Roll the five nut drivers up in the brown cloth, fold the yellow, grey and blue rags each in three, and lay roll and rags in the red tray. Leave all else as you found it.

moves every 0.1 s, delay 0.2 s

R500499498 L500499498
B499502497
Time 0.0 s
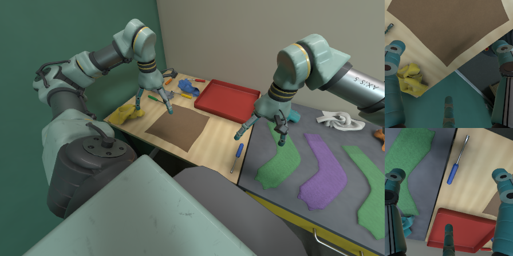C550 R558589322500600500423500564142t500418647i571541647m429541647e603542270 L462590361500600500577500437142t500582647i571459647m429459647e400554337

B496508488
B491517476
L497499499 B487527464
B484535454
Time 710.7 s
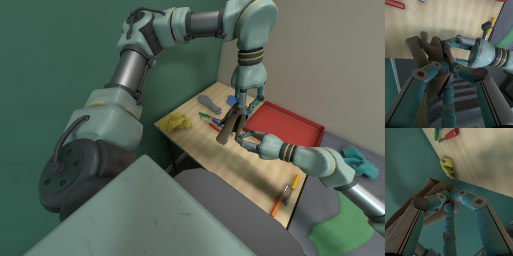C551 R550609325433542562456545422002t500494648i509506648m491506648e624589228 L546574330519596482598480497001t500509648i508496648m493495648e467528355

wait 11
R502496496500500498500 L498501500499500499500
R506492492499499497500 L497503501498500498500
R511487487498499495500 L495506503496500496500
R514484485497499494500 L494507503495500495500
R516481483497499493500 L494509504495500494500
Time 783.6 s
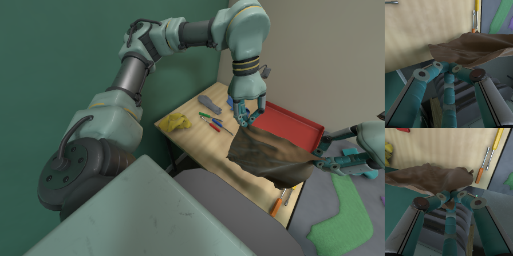C551 R579573285475594523534531411001t500494648i506507648m494508647e633529214 L544574318526594477588467465000t500507648i507497648m491496649e465534357

hold
hold
hold
hold
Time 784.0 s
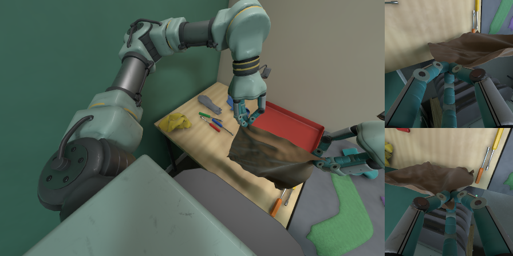C551 R579573285475594523534531411001t500494648i506507648m494508647e633529214 L544574318525594477588467465000t500507648i507497648m491496649e465534357

hold
hold
hold
hold
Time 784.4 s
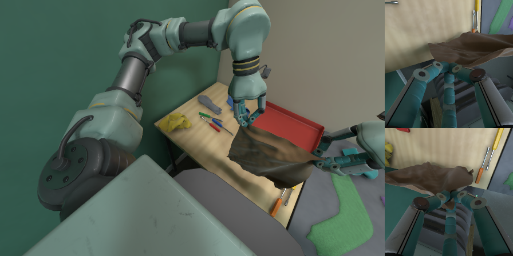C551 R579573285475594523534531411001t500494648i506507648m494508647e633529214 L544574318525594477588467465000t500507648i507497648m491496649e465534357

hold
hold
hold
hold
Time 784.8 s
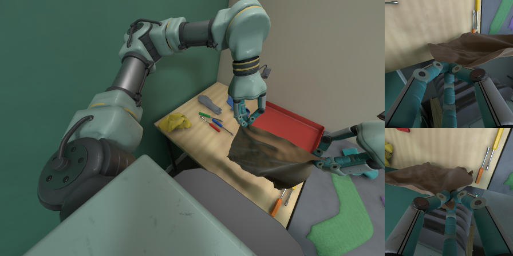C551 R579573285475594523534531411001t500494648i506507648m494508647e633529214 L544574318525594477588467465000t500507648i507497648m491496649e465534357

hold
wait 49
R497500497 L497499498501500500500
R495500494499500499500e499497501 L494499495501500501500
R491501491498500498500e498494502 L491500492502500502500
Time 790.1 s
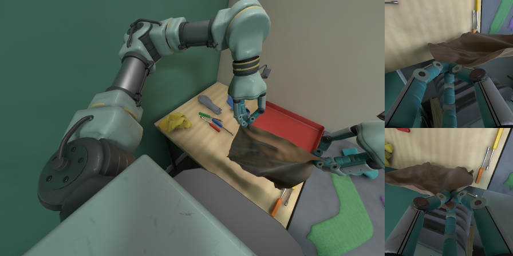C551 R579573285475594523534531411001t500494648i506507648m494508647e633529214 L544574318525594477588467465000t500507648i507497648m491496649e465534357

R488502488498499497500 L488500488502500503500
R484504485497499496500 L484501485504500504500
R482504482497499495500 L481500483504500504500
R480505479496499495500 L479501480505500505500
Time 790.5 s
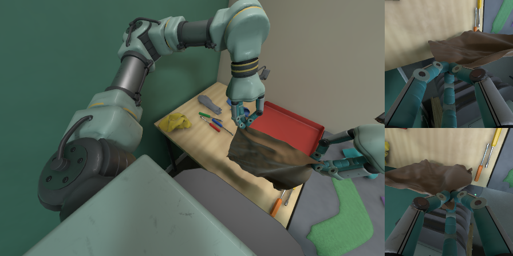C551 R577574282477595521534529411001t500494648i506507648m494508647e632527214 L541575316524595478589470465000t500507648i507497648m491496649e464533356

R479506478495498495500 L478501479504501505500e503488497
R477506477495498495500 L477502478505501505500
R478506478495498495500 L477501479505500505500
R480507480496499495500 L479504480504500505500
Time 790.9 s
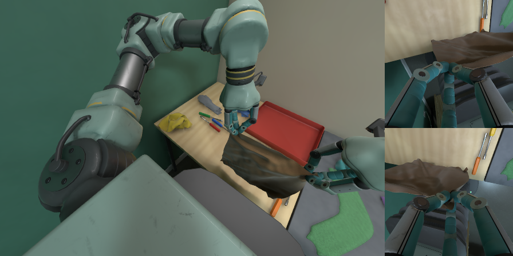C551 R570576275482597517537522410001t500494648i506507648m494508647e631524217 L534575309518597484590477463000t500507648i507497648m491496649e465530356

R483509483497499496500 L483505483503500504500
R487512487498499497500 L488509487502500503500
R491514491498499498500 L491512491502500502500
R495516494 L495515495
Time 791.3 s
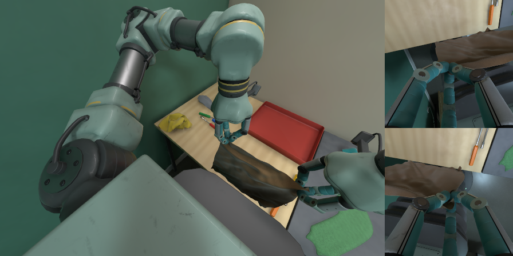C550 R560576270488599512539515409001t500494648i506507648m494508647e625518225 L524574305512599489591484461000t500507648i507497648m491496649e465523358

R498517497 L498516498
R500517500 L501516501
R503517503 L503516503
R506516506 L506516506
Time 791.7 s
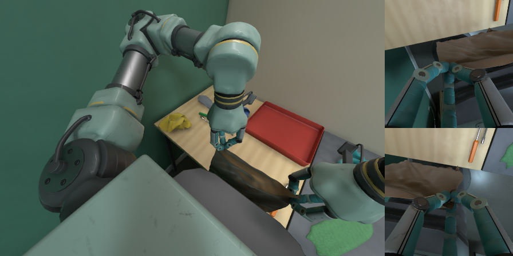C550 R558582268490599510540513409001t500494648i506507648m494508646e625521228 L522579303511599491591486461000t500507648i507497648m491496649e466525358

R509516509 L509516509
R511514511 L512515512
R512513512 L513513513
R512512513 L513513514
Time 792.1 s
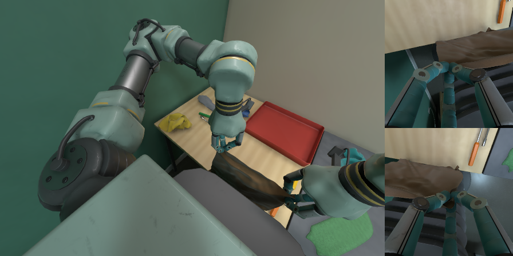C550 R560588270490599510540513409001t500494648i506507648m494508646e626525229 L524585305510599490591487461000t500507648i507497648m491496649e467530359

R512512513 L513512514
R512512513 L513513513
R512513512 L513513513
R513514513 L513514513
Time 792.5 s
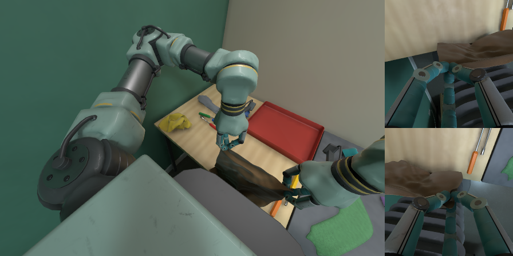C551 R568596273490599509541513410001t500494648i506507648m494508646e631533227 L531594308510599490591487462000t500507648i507497648m491496649e470537357

R513515513 L513515514501501501500
R514516514500499499500 L514517515
R514516515 L515518515
R514517515 L515518516501500500500
